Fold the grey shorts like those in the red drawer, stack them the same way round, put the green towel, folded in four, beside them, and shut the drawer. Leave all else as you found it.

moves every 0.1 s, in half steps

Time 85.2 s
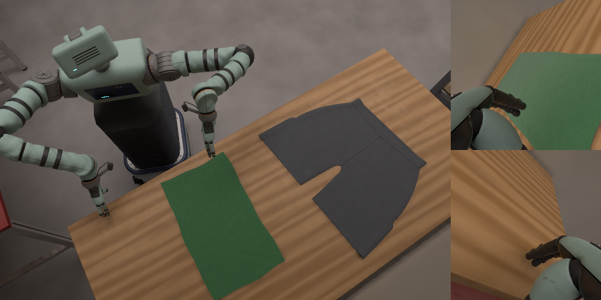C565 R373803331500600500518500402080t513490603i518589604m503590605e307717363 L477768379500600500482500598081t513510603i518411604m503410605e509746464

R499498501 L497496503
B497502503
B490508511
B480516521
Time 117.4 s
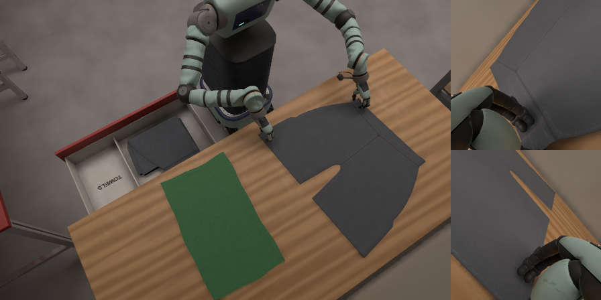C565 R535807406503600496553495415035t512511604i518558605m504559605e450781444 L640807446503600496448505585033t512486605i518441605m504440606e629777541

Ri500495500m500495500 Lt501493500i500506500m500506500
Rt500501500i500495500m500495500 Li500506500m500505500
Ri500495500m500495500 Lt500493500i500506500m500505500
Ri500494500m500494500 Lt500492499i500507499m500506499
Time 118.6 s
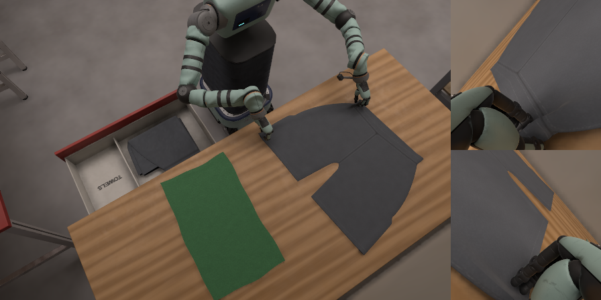C565 R535807406503600495553494415018t512511604i518541605m503542605e450781444 L640806446503600495448506585007t513472606i518453606m504453606e630777541

Rt501511499i499496498m500499499 Lt501482494i499512497m500506497
Rt502525496i498489495m501495497 Lt504470486i498520492m500511495
Rt504538489i497482490m501491494 Lt506462477i498526486m501514492
Rt504536485i497480487m501488493 Lt506463478i497525486m501514493
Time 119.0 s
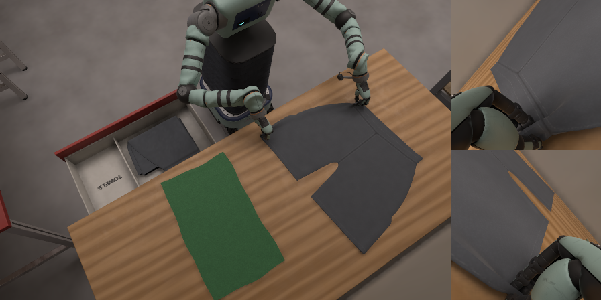C565 R535807406503600495553494415003t513522604i517534603m504539604e450781444 L640806446503600495448506585001t512469605i518455606m502455605e630777541

Rt504534485m501487494
Rt504534484
Rt504535484 Li497525486
Lm501514493
R499506501t504536483
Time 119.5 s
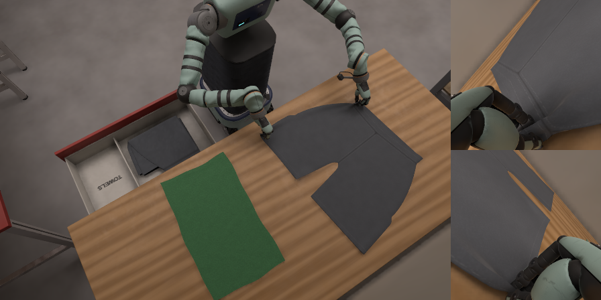C565 R535807406503600495553494415000t514523604i517535603m504537604e450781444 L640806446503600495448506585001t513469605i518455606m504456605e630777541

hold
Lt505462478
Li497525486
Rt504536483
Li497526486
hold
hold
Li497526485m501514492
hold
hold
L500506503
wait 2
R499500499 L499502501
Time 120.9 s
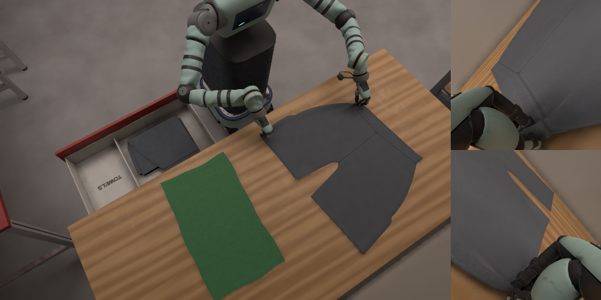C565 R535807406503600495553494415000t514523604i517535603m504537604e450781444 L640806446503600495448506585000t512469605i518456606m503456605e630777541

R499494499 L499498501
R497486500 L500490503
R497476503 L500482503
R497468503 L500474503
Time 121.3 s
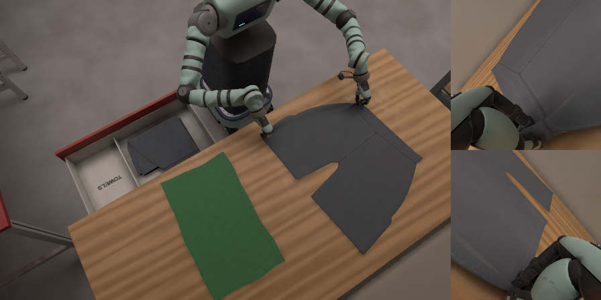C565 R535804406503600495553494415000t514524604i517536603m504537605e450779444 L641805446503600496448505585000t512469605i518456606m503456605e630777541

R499466504 L499472504
R499464504 L497472506
R497466503 L496472507
R496470504 L496474510
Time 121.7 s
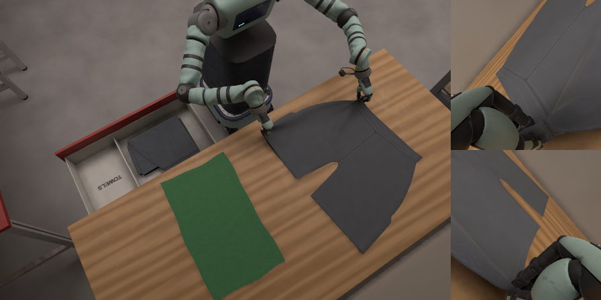C565 R535797406503600495553494415000t514524604i517536603m504537605e451776442 L640799446503600496448505585000t512469605i518456606m503456605e631774541

R497474506 L497478509
R497480506 L496482507
R497484506 L497488506
R499490504 L499492504
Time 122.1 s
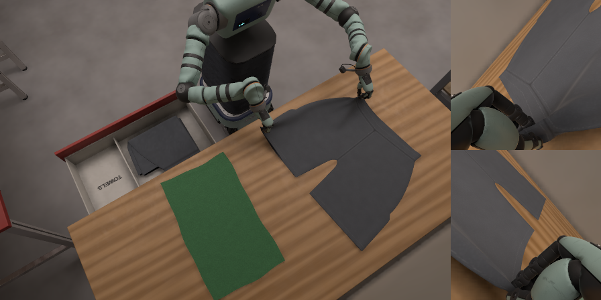C565 R535793407503600495553494415000t514524604i517536603m504537605e450773442 L640796447503600496448505585000t512469605i518456606m503456605e631773541

hold
hold
hold
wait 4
R496494507 L496498507
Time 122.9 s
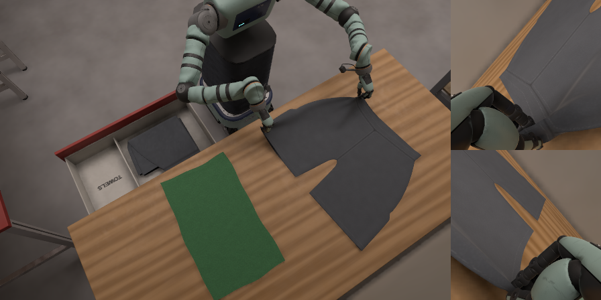C565 R535793407503600495553494415000t514524604i517536603m504537605e451773441 L640795447503600496448505585000t512469605i518456606m503456605e632773541

R493492513 L493496513
R490490518501500501500 L489494520
R489486523 L487494524
R488484527503500500500 L486492528
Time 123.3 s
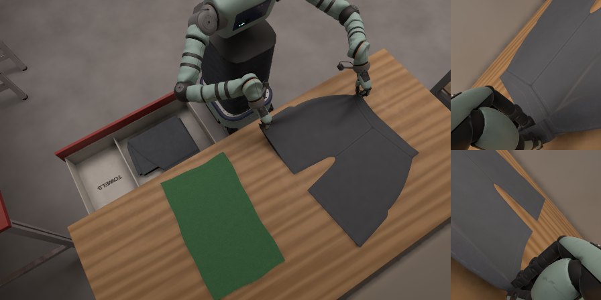C565 R533791410502600496553495415000t514524604i517536603m504537605e449772442 L638795451503600496448505585000t512469605i518456606m503456605e633773544

R485482530 L482492533
R483480531503500503500 L482492533
R483478531503500503500 L482492533
R485478530503500503500 L485492533
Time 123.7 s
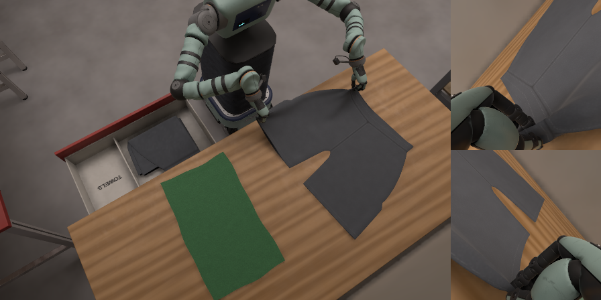C565 R529788417502600497553497415000t514524604i517536603m504537605e445768442 L634794458503600495448506585000t512469605i518456606m503456605e635774550

R485478530 L483490531
R486478528504500501500 L483492531
R486476528504500501500 L485492530
R486474528504500501500 L485490530
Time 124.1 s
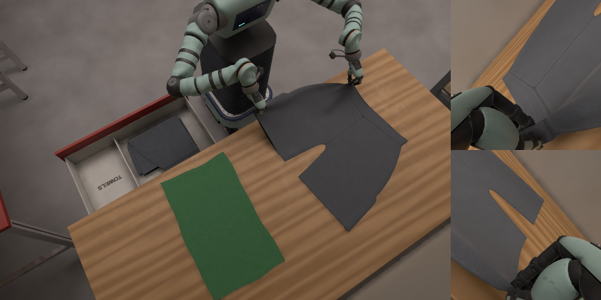C565 R526783423501600499553499415000t514524604i517536603m504537605e443763441 L630793464503600495448506585000t512469605i518456606m503456605e637773555

R485474527506500503500 L485490530
R486474526504500504500 L486490528
R488472527504500504500 L486490528501500501500
R488472527506500503500 L486490528
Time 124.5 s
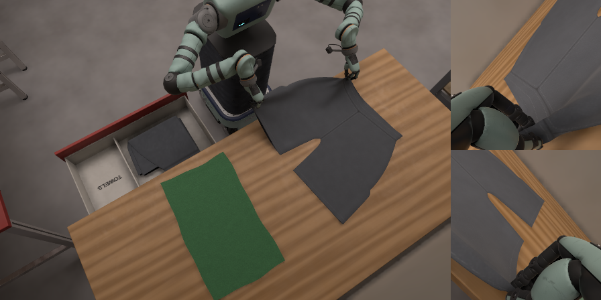C565 R524778429498600503552503415000t514524604i517536603m504537605e441756441 L627791470503600496448505585000t512469605i518456606m503456605e638771559

R486470526506500503500e499480499 L486490528501500501500
R486470526506500503500 L486490528503500503500
R487468524506500503500 L485488527
R489468523506500503500 L488488527503500500500
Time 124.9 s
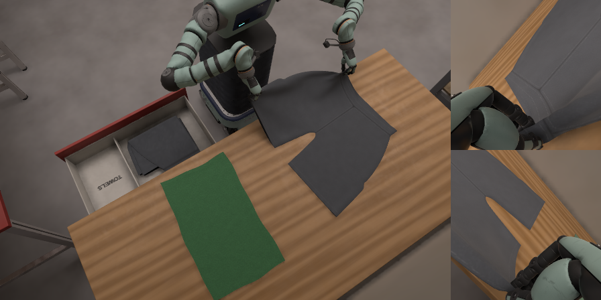C565 R521772434496600506552507415000t514524604i517536603m504537605e440750441 L624790476502600497448504585000t512469605i518456606m503456605e640769563

R489468523506500503500 L488488527504500501500
R489466520504500504500 L487488524
R487466518506500506500 L486486523503500503500
R490466518507500504500 L486486526506500503500
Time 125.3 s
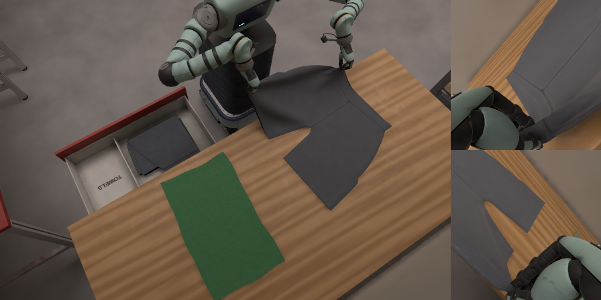C565 R518765439493599510552512415000t514524604i517536603m504537605e439743442 L621788481501600499447501585000t512469605i518456606m503456605e641766566

R490464516506500503500 L486486526506500503500
R492464514506500503500 L487484521507500504500
R493462510 L489482520507500504500
R497464503501500501500 L494484511
